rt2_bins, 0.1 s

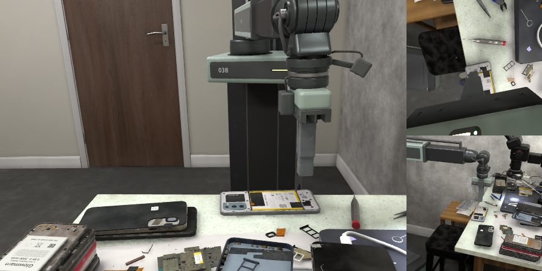R 695 304 62, 0 0 -100, 93 38 0, 0. Camera 1273 392 303, -86 -42 -29, -42 91 -5

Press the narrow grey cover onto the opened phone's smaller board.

0 125 126 128 128 128 128 162
